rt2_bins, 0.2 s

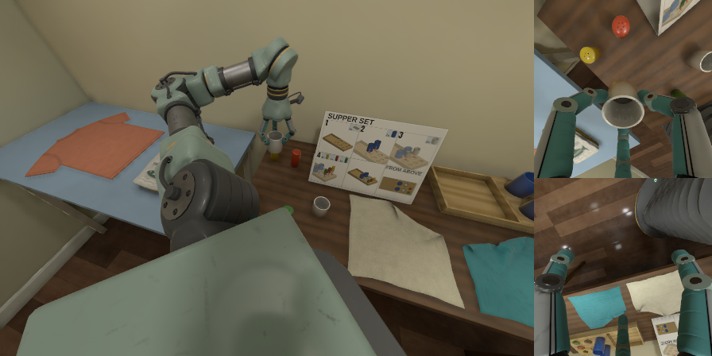R 392 -223 278, 0 0 -100, 0 100 0, 142, tips 0 -82 147, 71 41 147, -71 41 147. L 297 525 206, 0 0 -100, 61 -79 0, 48, tips 0 31 146, 27 -16 146, -29 -16 146. Base. Head 65 50. Camera 56 72 597, 27 59 -77, 91 -42 0

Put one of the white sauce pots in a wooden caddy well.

0 127 129 129 128 127 128 0 128 128 128 128 128 128 128 128 128 127 129 128 128 128 128 195 128 128 128 128 128 128 128 128 128 134 124 128 128 128
